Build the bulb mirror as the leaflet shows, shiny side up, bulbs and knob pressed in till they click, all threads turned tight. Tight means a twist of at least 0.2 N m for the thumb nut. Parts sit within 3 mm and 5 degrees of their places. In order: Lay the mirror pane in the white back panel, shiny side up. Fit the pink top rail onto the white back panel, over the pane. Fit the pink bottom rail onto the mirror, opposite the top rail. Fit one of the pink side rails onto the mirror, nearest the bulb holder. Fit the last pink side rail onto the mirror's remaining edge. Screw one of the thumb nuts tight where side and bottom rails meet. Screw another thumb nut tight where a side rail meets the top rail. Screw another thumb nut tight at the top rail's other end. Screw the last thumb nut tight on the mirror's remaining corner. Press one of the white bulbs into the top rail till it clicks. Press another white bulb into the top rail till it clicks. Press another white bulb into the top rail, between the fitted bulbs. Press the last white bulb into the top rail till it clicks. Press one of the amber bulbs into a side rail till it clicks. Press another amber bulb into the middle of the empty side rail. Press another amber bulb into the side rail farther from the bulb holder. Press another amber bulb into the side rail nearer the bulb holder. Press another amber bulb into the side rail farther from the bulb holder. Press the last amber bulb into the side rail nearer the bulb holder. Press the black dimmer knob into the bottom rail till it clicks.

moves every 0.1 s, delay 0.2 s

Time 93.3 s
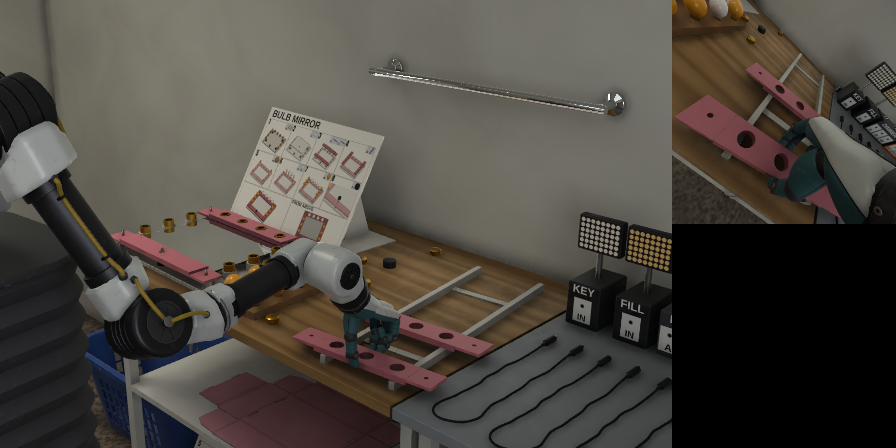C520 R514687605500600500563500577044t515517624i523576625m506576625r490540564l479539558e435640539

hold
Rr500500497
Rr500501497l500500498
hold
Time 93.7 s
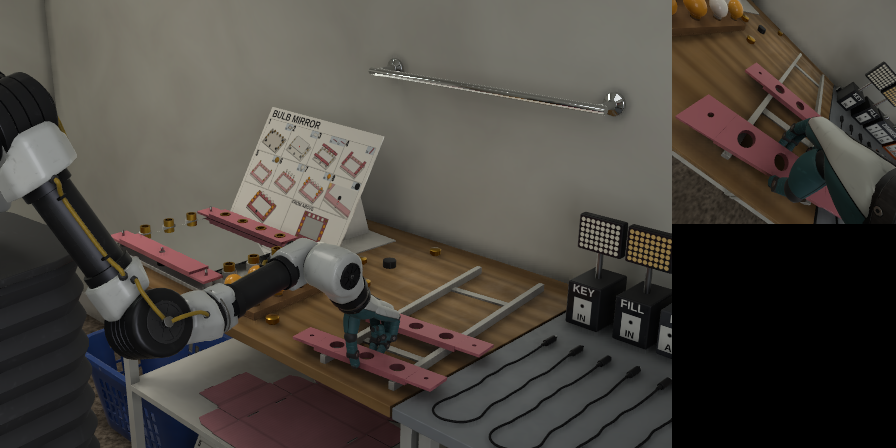C520 R514687605500600500563500577043t515517624i523576625m507575625r490540560l479540554e435640539

R499497500t504543484r500501498l500500498
R499492500
R498485500r499501498l500501499
R497472502500499500500
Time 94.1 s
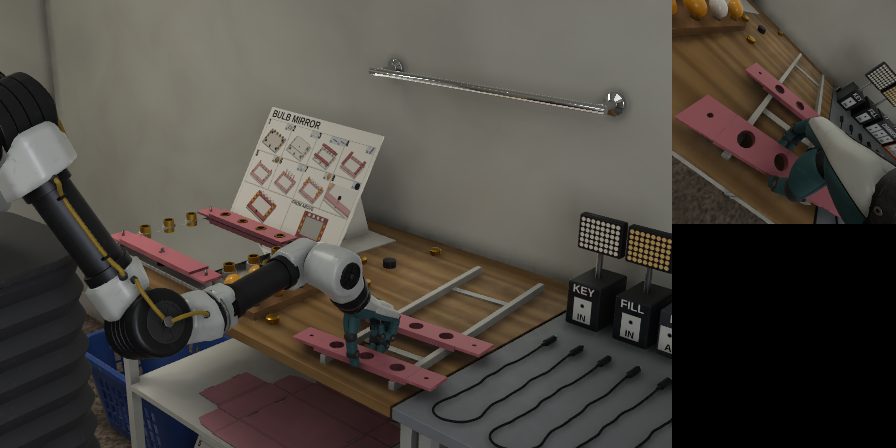C520 R514687605500600500563500577043t515517624i523576625m507576625r491541558l479540553e435640539

R495462506500495500500
R489464519500485500500r500502499l500501499
R481475532500475500500
R476486541500469500500
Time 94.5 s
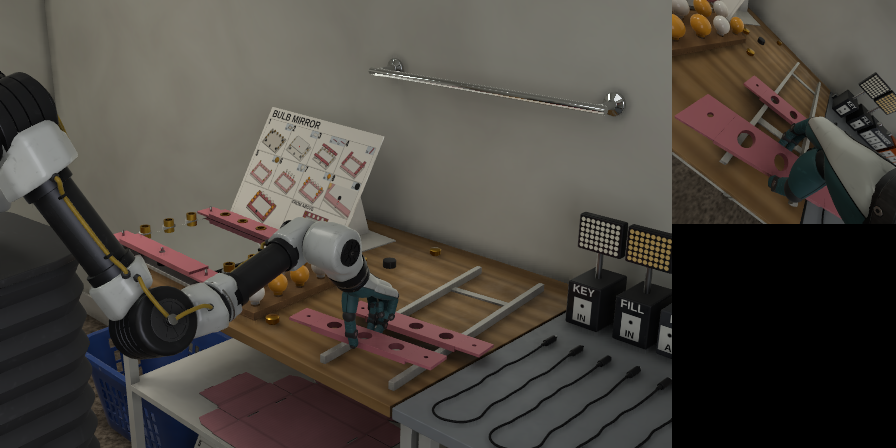C520 R513676607500600500560500580043t515517624i523576625m507576625r490542556l479541552e437638537

R476493542500467500500
R476497542500466500500
R475498542501466500500
R475498542501466500500
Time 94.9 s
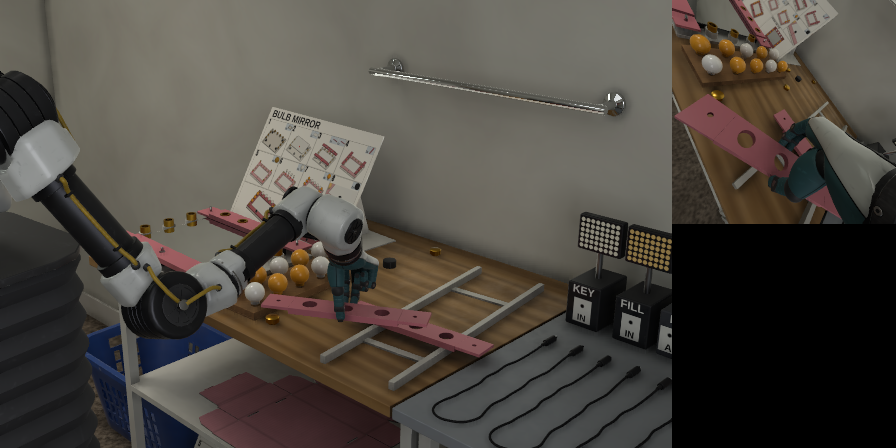C520 R504672622500600499521501598043t515517624i523576625m507576625r490543556l478542551e439637548

R475498541500467500500
R478497537500470500500
R481497531500475500500
R486497521500482500500
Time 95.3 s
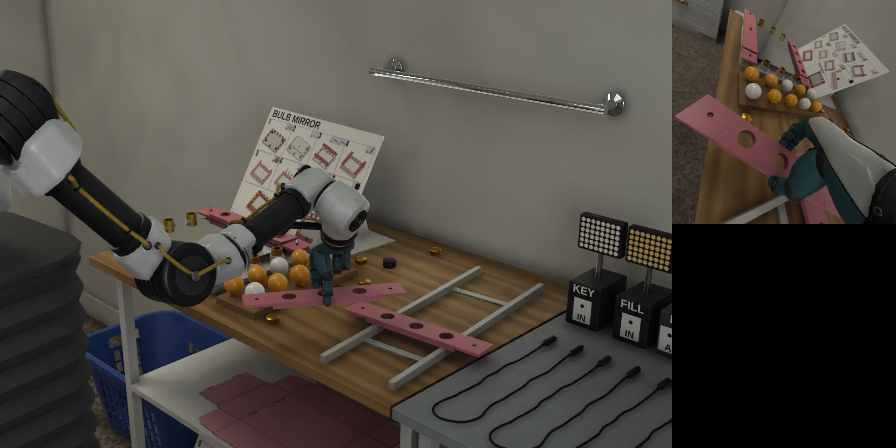C520 R494672641500600500470500595043t515517624i523576625m507576625r490543556l478542551e441630571

R490497513500489500500
R495497506500495500500
hold
hold
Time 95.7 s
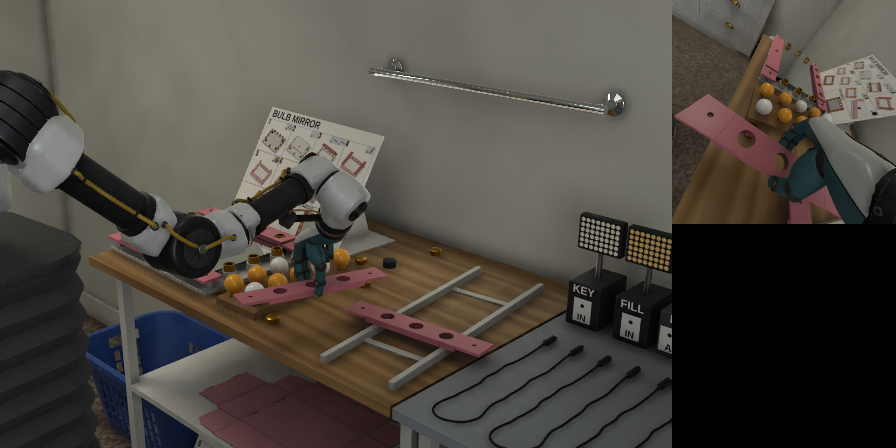C520 R490672647500600500453500588043t515517624i523576625m507576625r490543556l478542551e441625579

hold
hold
B506506508
B515516523
B525527540
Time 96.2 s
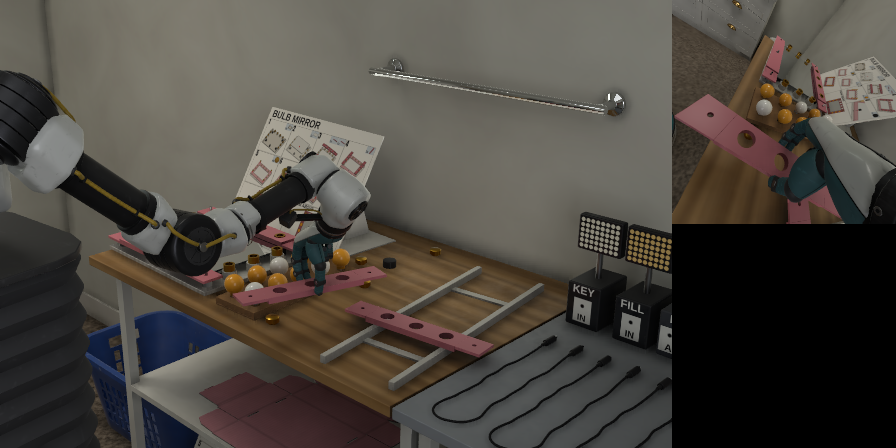C520 R489671649500600500452500588043t515517624i523576625m507576625r490543556l478542551e441624581

B533535551
B537541557
B536540557
B532536552
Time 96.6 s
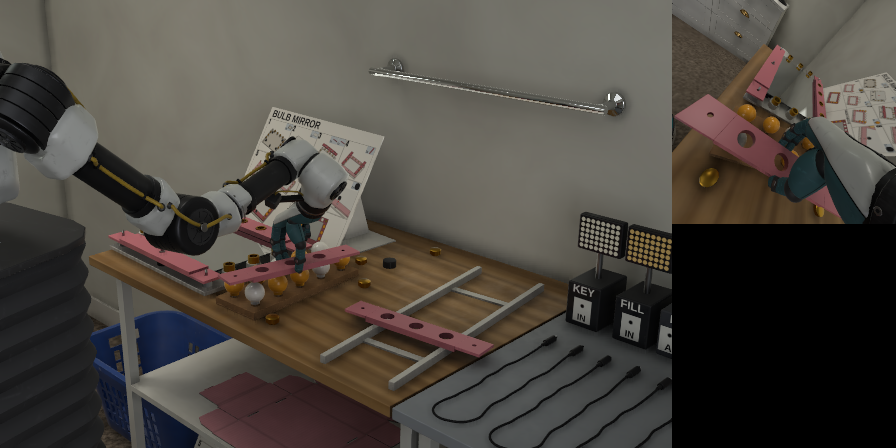C520 R474672685500600500441500581043t515517624i523576625m507576625r490543556l478542551e435624611

B525527540
B514515523
hold
hold
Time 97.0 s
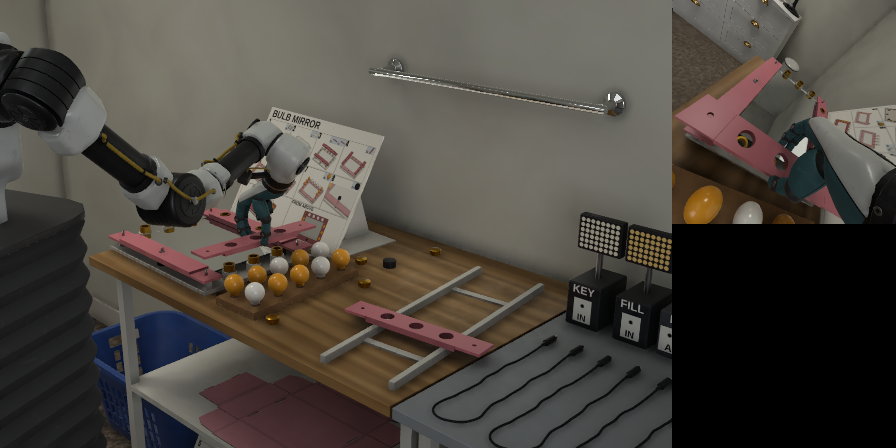C520 R457672713500600499432501573043t515517624i523576625m507576625r490543556l478542551e429625632

hold
hold
R497499504500500500500
hold
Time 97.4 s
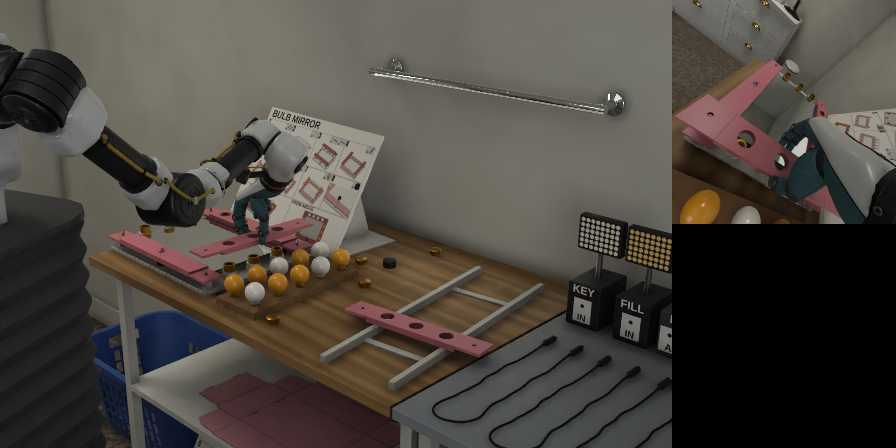C520 R457672712500600500432500573043t515517624i523576625m507576625r490543556l478542551e428624635

R498498500
hold
hold
R499506498
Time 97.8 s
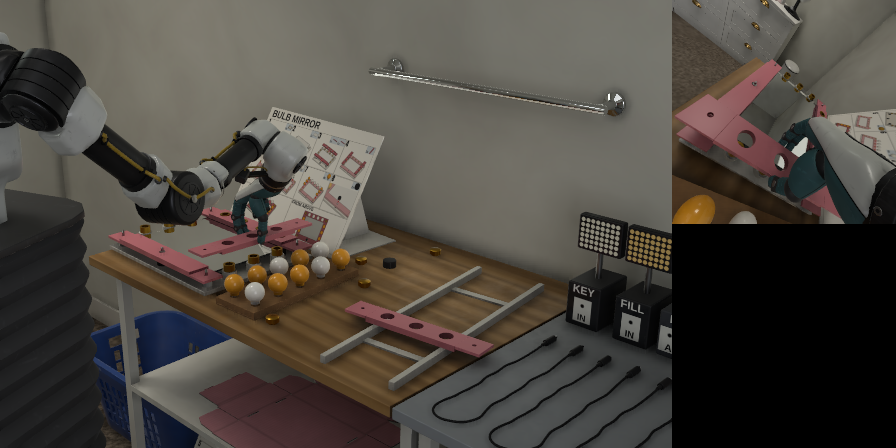C520 R456672713500600500432500573043t515517624i523576625m507576625r490543556l478542551e428625635

R499513499
R498511499t505543484i499477494m498477491
hold
R499498499
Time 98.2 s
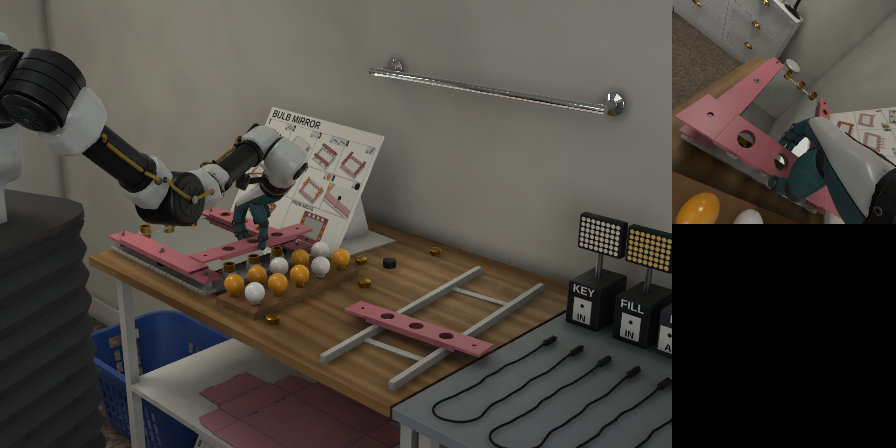C520 R457676713500600500432500573043t515517624i523576625m507576625r490543556l478542551e428625635

hold
Rm500478492
hold
hold
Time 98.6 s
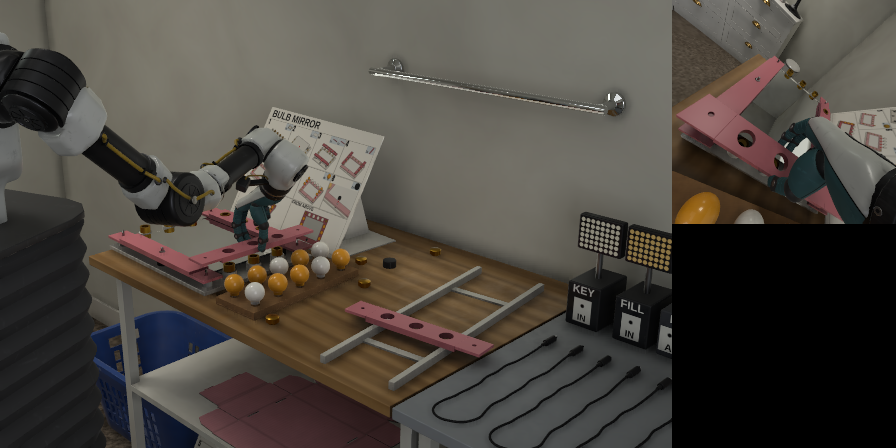C520 R457676713500600500432500573043t516517624i524575625m505575625r490543556l478542551e428625635

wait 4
R498498500
hold
hold
hold
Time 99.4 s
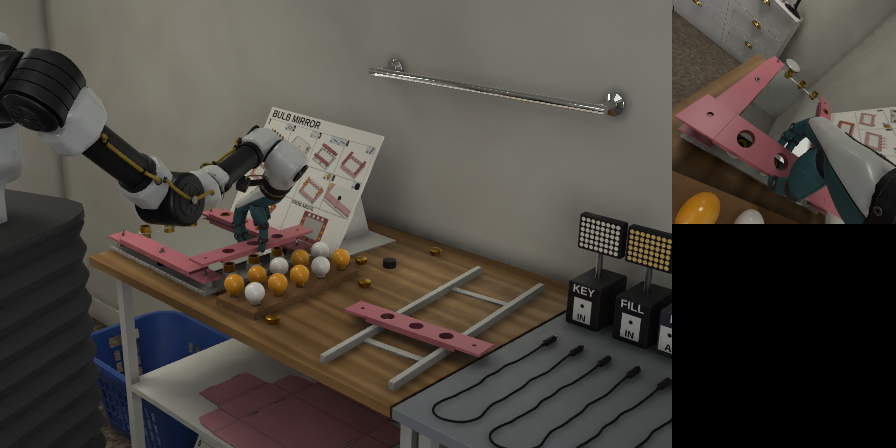C520 R457676713500600500432500573043t516517624i525575625m506575625r490543556l478542551e428625635

R498502501
R498507502
R498508501500499500500
R499507500
R499504499
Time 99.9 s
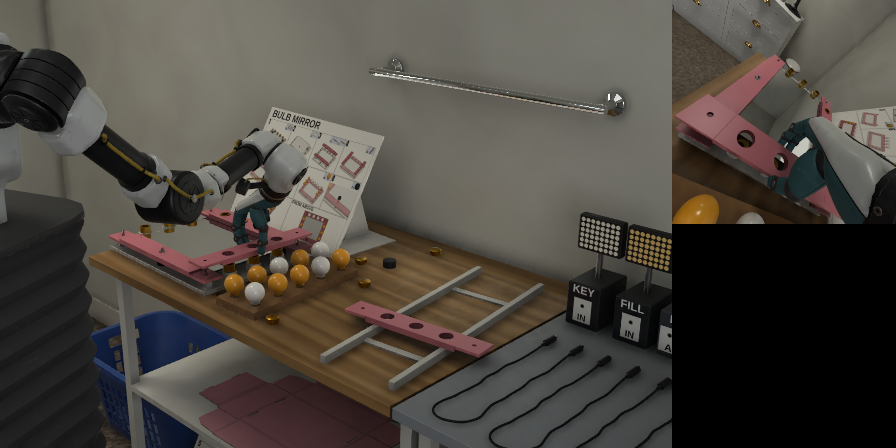C520 R456678713500600500432500573043t516517624i525575625m506575625r490543556l478542551e427624635

hold
R499499499
R499500500
hold
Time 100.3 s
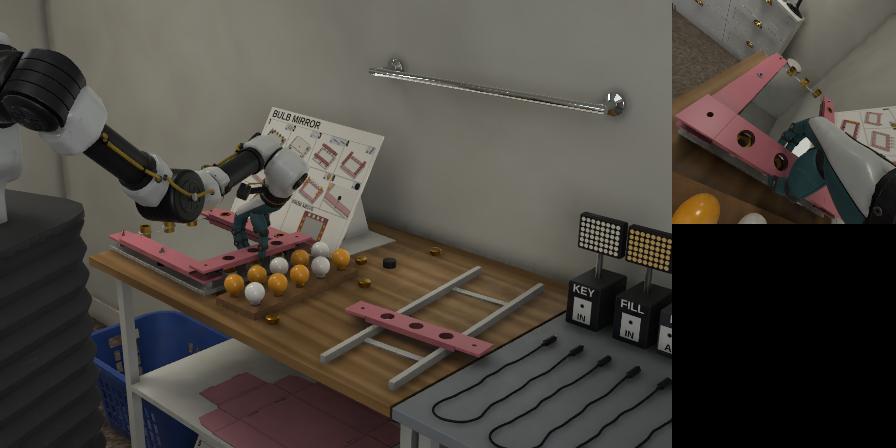C520 R456680713500600500431500572043t516517624i525575625m506575625r490543556l478542551e427624636

R498499501
R497499499
R498500498
R498501498
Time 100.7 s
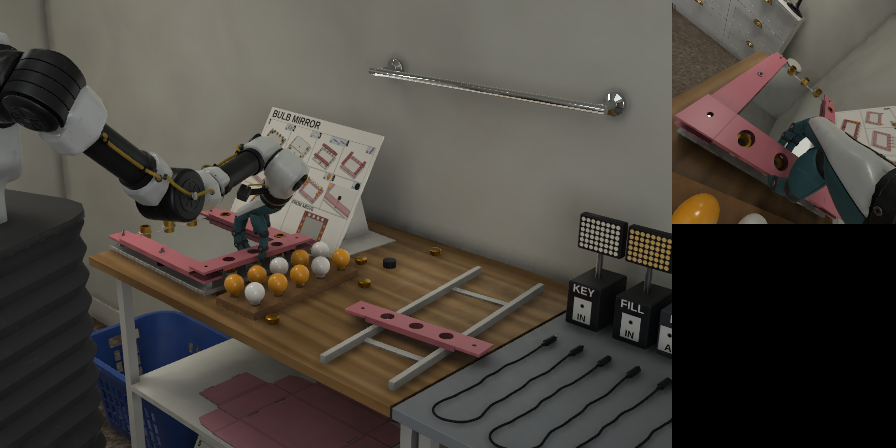C520 R456681714500600500431500572043t516517624i525575625m506575625r490543556l478542551e427623636

R499502499
R500501500
R500500500
R500499500
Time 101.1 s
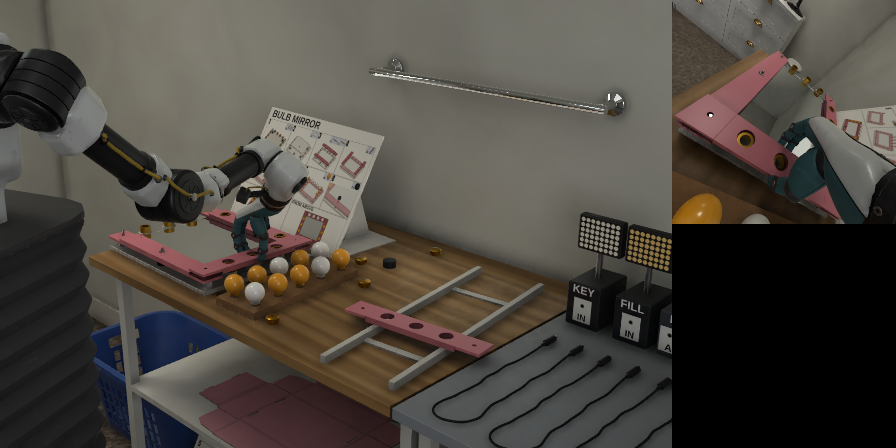C520 R456682713500600500431500572043t516517624i525575625m506575625r490543556l478542551e427624636

R498500499
R498501500
R498502500
hold
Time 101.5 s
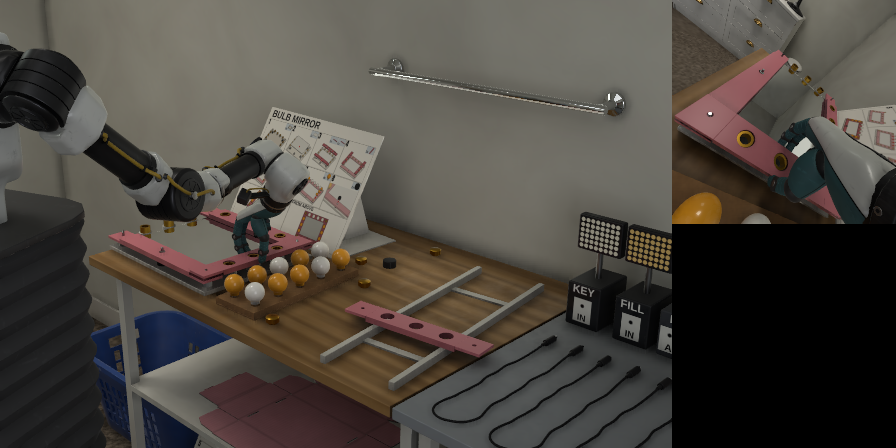C520 R456683713500600500431500572043t516517624i525575625m506575625r490543556l478542551e427623636

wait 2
R498499499t501523495i499488498m499489497
Rt500501500i500499500m500499500
Rt500498500i500502500m500502500
Rt500496500i500504500m500504500
Rt500492499i500509500m500509500r500499502l500499501
